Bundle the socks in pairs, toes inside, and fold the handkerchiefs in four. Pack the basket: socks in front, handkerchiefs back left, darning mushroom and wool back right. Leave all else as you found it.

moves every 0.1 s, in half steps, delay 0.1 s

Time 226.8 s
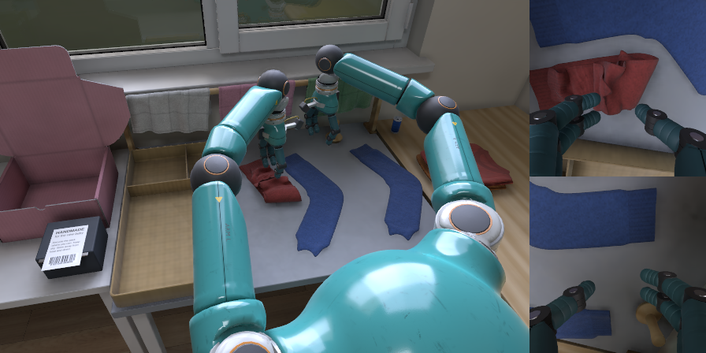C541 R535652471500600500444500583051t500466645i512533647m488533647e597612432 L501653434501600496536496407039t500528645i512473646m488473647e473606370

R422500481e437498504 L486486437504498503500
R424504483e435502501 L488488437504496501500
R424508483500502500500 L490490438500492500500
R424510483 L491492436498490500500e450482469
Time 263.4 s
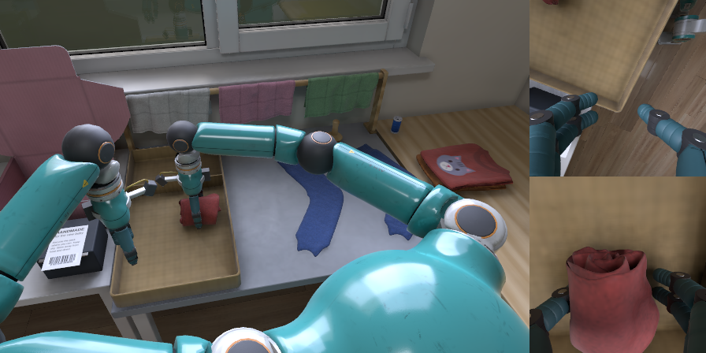C541 R450671412500600500480500598080t500451646i512548646m488548647e524618405 L429638357500600499552499415045t500532645i512470647m488470647e409601289

R500500502t500494500i500506500m500507500
R499500504t500498500i500503500m500503500
R499500504t500493500i500507500m500507500
Rt500498500i500502500m500502500
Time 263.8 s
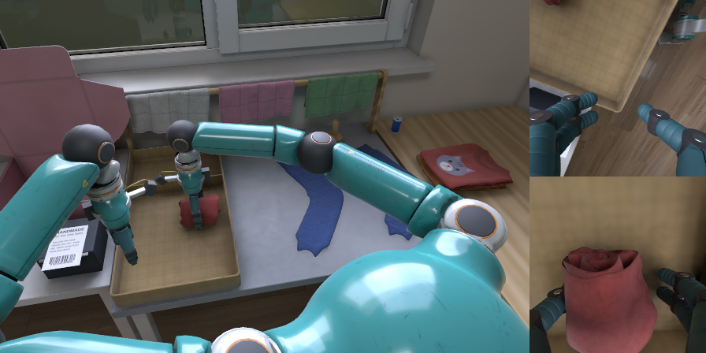C541 R450671412500600500480500598091t500446646i512553646m488553647e524618404 L429638357500600499552499415045t500532645i512470647m488470647e409601289

R500500502t500493500i500507500m500507500
hold
R500500502
R500498502
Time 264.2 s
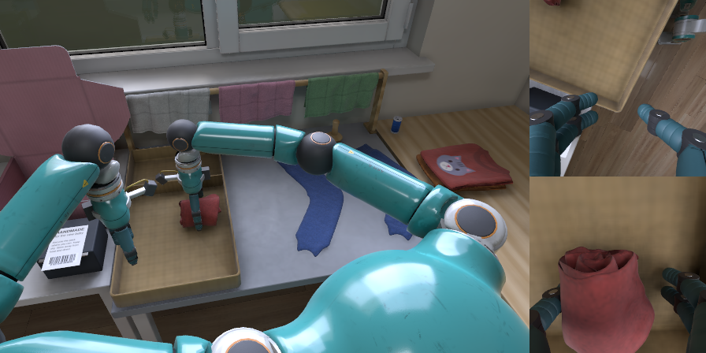C541 R450671413500600500480500598102t500440646i512559647m488559647e524618404 L429638357500600499552499415045t500532645i512470647m488470647e409601289

R500486500
R500472500
R500462500
R500454500
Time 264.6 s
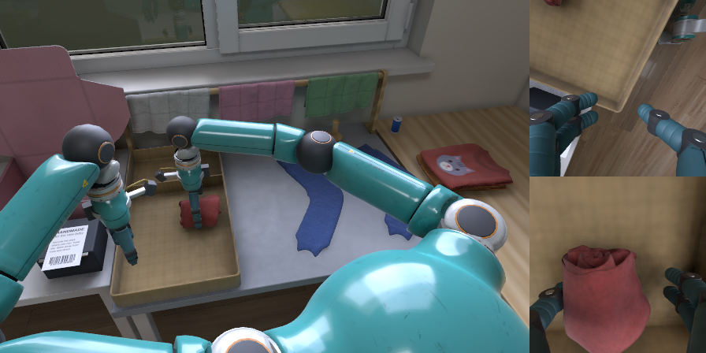C541 R450668413500600500480500598105t500438646i512561647m488561647e524617404 L429638357500600499552499415045t500532645i512470647m488470647e409601289

R500450500
R500446500
R500444498
R498444500
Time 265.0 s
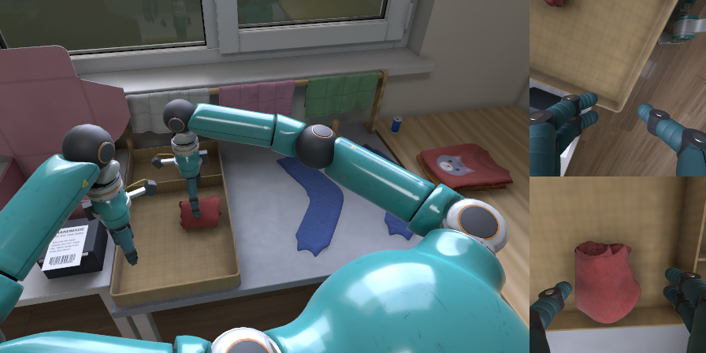C541 R450657413500600500480500598106t500438646i512561647m488561647e523611401 L429638357500600499552499415045t500532645i512470647m488470647e409601289

R500464500
hold
hold
hold
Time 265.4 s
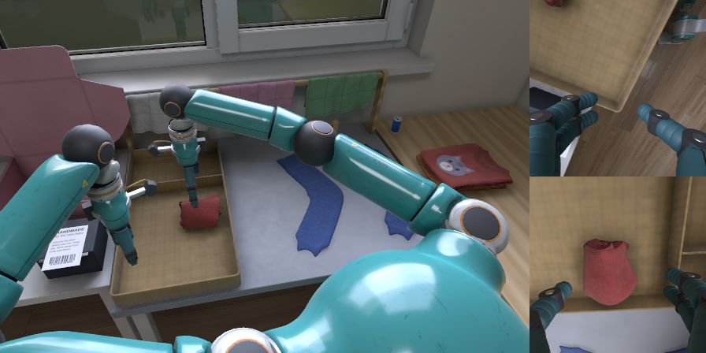C541 R450649413500600500480500598106t500438646i512561647m488561647e521607398 L429638357500600499552499415045t500532645i512470647m488470647e409601289

hold
R518500511t500509500i500492500m500494500 L523502506500504500500t500495500i500505500m500505500
R539498523500498500500t500513500i500488500m500489500e545496556 L548504516500508500500
R557496534500496500500i500488500m500489500e564492567 L569504524500510500500t500499500i500501500m500501500
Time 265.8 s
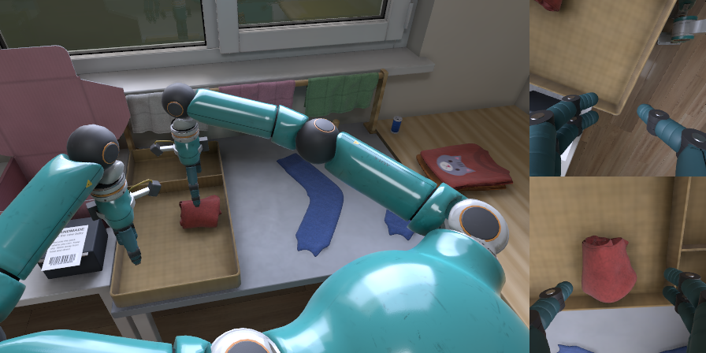C541 R452649414500600500480500598099t500442646i512557647m488558647e523607400 L432638358500600499550499413041t500530646i512471647m488472647e409601290

R567496536498494500500t500507500i500488500m500489500 L581506526500512500500t500493498i500506499m500506499
R571496536498494500500i500488500m500489500 L585506526500514500500t500499500i500501500m500501500e508492564
R569492536500494500500t500503500i500488500m500489500 L584504528500514500500t500493499i500505499m500506499e511484565
R571496536500494500500t500505500i500488500m500489500 L584508528500512498500t500501501i500499500m500499500e515488567
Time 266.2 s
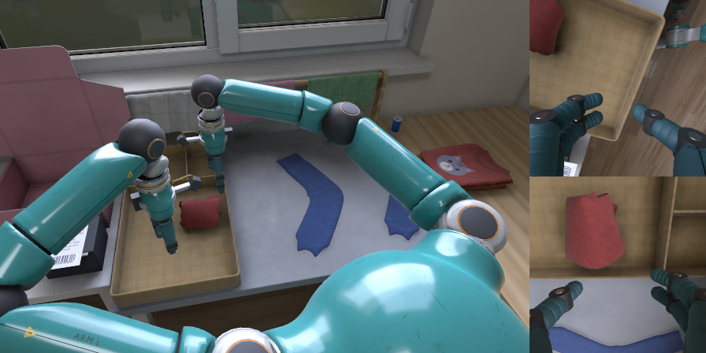C541 R466648422499600500475500597075t500451646i512543647m488544647e538606415 L449639364500600499542500409033t500525645i512475646m488476646e410600301

R571498538498494498500t500508500i500488500m500488500 L584508528500512498500e520492572
R569494538498494498500t500509500i500488500m500488500 L584506528500514500500e524490573
R569496536500494500500t500509500i500495500m500489500 L585506526500514500500e530490574
R569494536500494500500t500512500i500495500m500494500 L585506526500512498500t500501500e534490573
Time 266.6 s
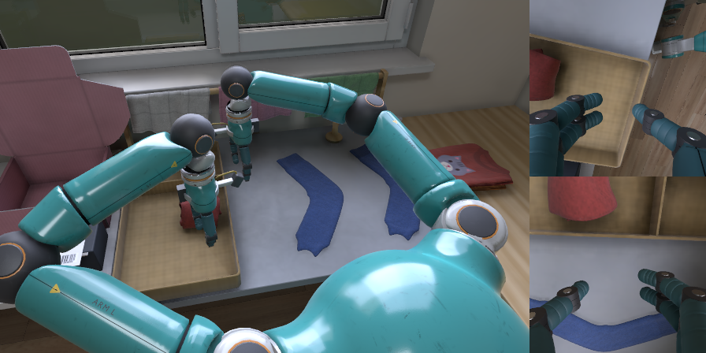C541 R482647430500600500471500596054t500460646i512529647m488531647e553606424 L468641370499600499532499405033t500525645i512475646m488475646e414598317

R571496538498494500500t500512500i500497500m500495500 L585506526500512498500e540492574
R569496538498494500500t500503499i500496499m500496499 L584506528500514500500e546492575
R571496538500494498500t500513496i500488497m500488497 L584508528500514500500e551492571
R571494536500494498500t500504499i500498500m500497499e565488509 L583508526500514498500
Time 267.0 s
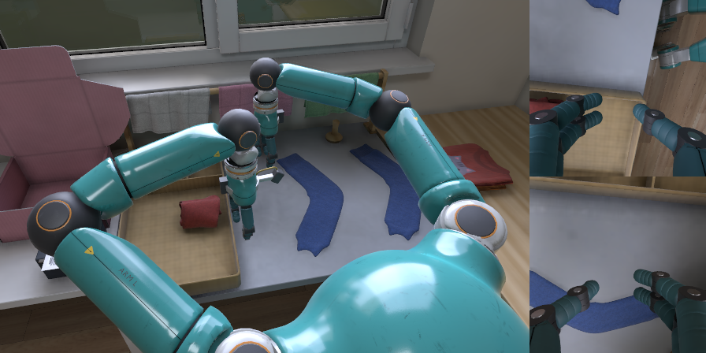C541 R497646438500600500466500594038t500470645i512525646m488525647e568607429 L487642375499600499523499403034t500526645i512475646m488475646e423596333

R569498536500494500500t500513497i500493498m500492498e566490507 L583510526500514498500
R569502536500494500500t500498502i500505502m500506502 L585512526500514500500
R569506536498494500500m500505501 L585514526500514500500
R569508536500494500500 L583514524502514498500
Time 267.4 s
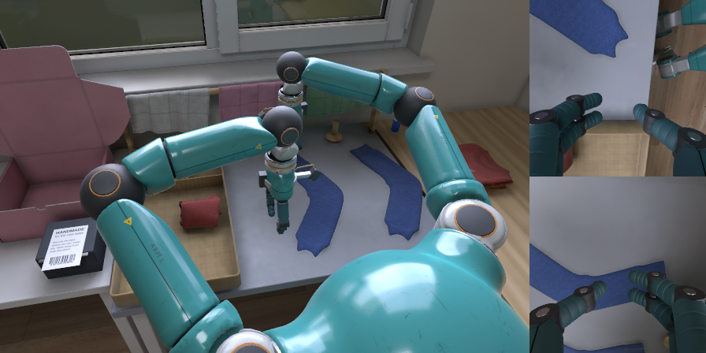C541 R512646447500600500462500593026t500478644i512521646m488521646e582606431 L505645381499600498512498401034t500526645i512475646m488475646e436594348

R569512536500494498500 L583512524502514498500
R569512536500492498500i500501500 L585512524500516500500e574498543
R571512538500492500500 L585514526500516500500
R571510536500494500500e556502491 L583512526500514500500
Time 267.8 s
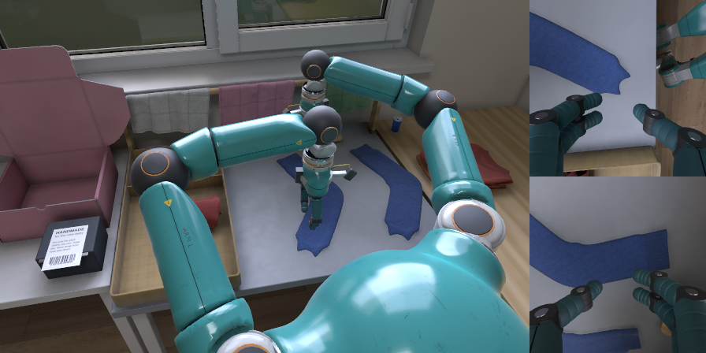C541 R527648455500600500457500590034t500474646i512525647m488525646e595608431 L524648386499600499501499400034t500526645i512475646m488475646e452595359

R569510536500494500500e550498490 L583512526500514498500
R569510536500492500500 L583514524502516498500
R571512536500492498500 L585514524502516498500
R571512536498494498500 L585514524500514500500
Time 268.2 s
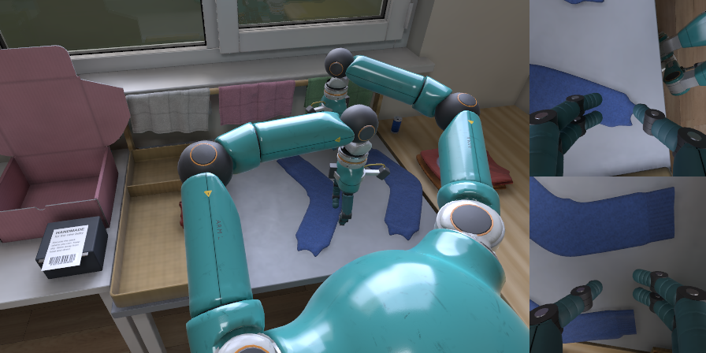C541 R543651463500600500452500588034t500474646i512525647m488525646e607609429 L542651392500600499489499401034t500526645i512475646m488475646e470597366

R569512536500494500500 L583512526500514500500
R569512536500494500500 L583512526502514500500
R569512536500492500500 L585514524502516498500
R567516534500492500500 L581518524502516498500
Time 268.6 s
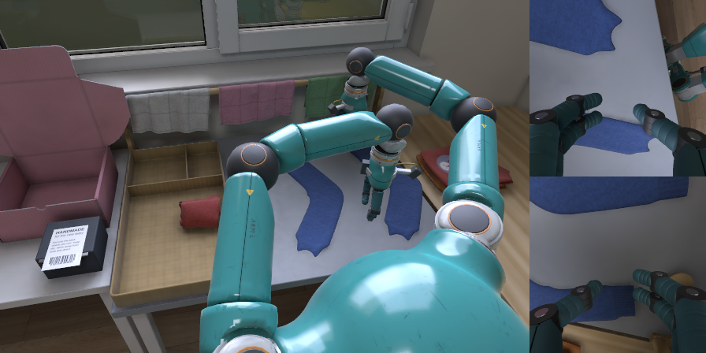C541 R558653471500600500448500586034t500474646i512525647m488525646e615610426 L561653397499600499479498402034t500526645i512475646m488475646e490600369

R564522531500494498500 L579524523500514498500
R556536528 L573536522500512500500
R549548522e524504488 L563548521502512500500
R538546516 L550546516502510498500
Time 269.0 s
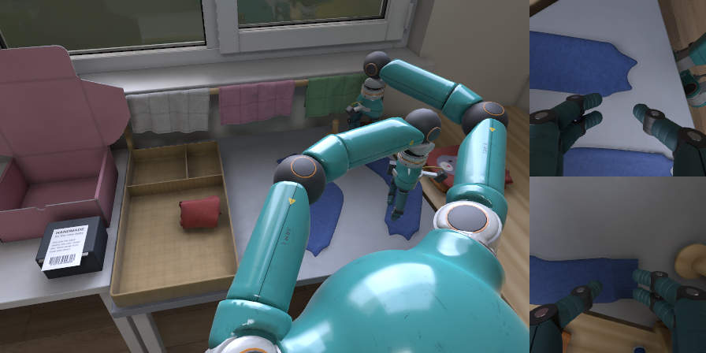C541 R571660477500600500445501584034t500474646i512525647m488525646e621612424 L577660402499600498468498405034t500526645i512475646m488475646e510605367

R527536511 L535536512502506498500
R512522504 L517520507
R504506501 L506506503
hold
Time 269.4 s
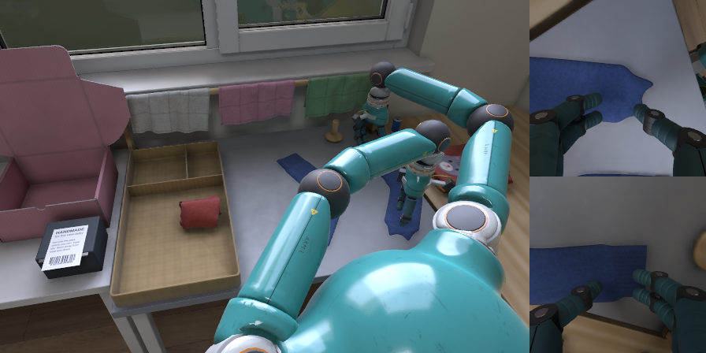C541 R576667479500600500445500584034t500474646i512525647m488525646e624613423 L584667404499600499465499406034t500526645i512475646m488475646e521611364

L500500500500500500500
hold
hold
R500520500 L502520500
R500538500 L504536501
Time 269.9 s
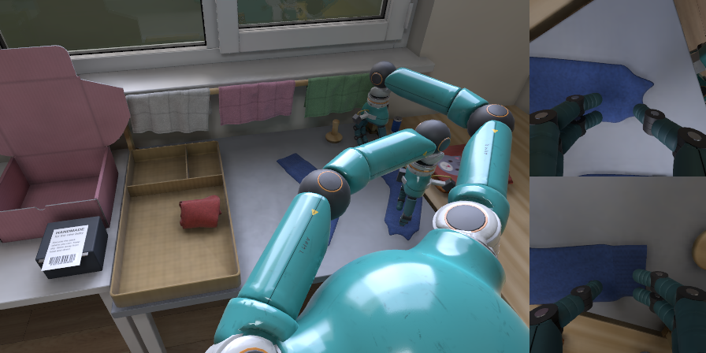C541 R576666479500600500445500584034t500474646i512525647m488525646e625612422 L584667404499600499465499406034t500526645i512475646m488475646e521611364

R500530500 L504528501
L500510500
hold
R500500500
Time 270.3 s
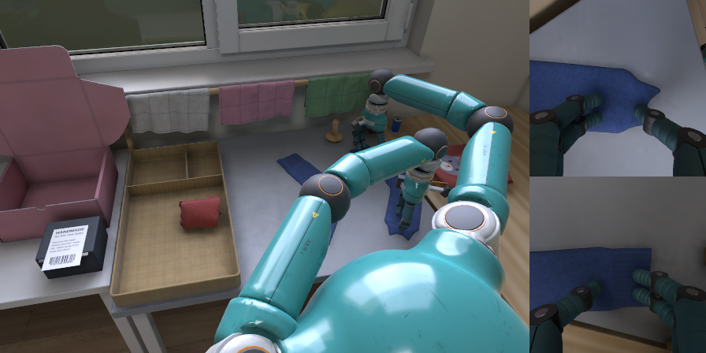C541 R576672479500600500445500584034t500474646i512525647m488525646e625614423 L584672404499600499465499406034t500526645i512475646m488475646e522614364

hold
R500504500 L500502500
R500506500 L500504500
R500506500500498500500 L500506500
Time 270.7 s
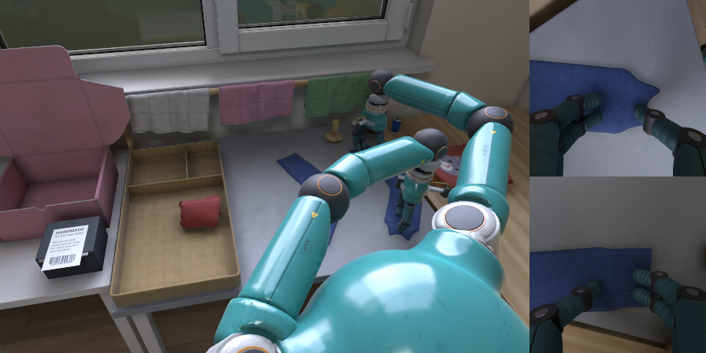C541 R576672479500600500446500584034t500474646i512525647m488525646e625614423 L584672404499600499465499406034t500526645i512475646m488475646e522614364

R500506500 L500506500
R500506500 L500506500
R500506500i500501500 L500508500
Li500500501
R500508500m500501500 L500506500
